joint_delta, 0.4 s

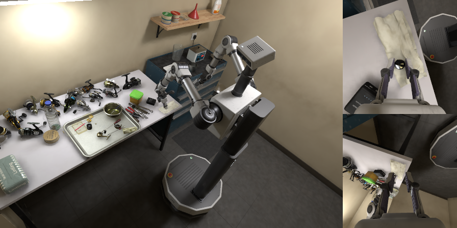R joints 124 18 121 98 -24 -38, 486 -210 872, 21 52 -83, -93 -16 -34, 28. L joints 105 -21 82 54 -36 41, 535 6 774, -15 -37 -92, -94 35 1, 27. Torso joints 678. Camera -225 1028 1940, 40 -60 -70, -69 -70 21

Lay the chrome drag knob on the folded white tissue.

L500499500499499502511
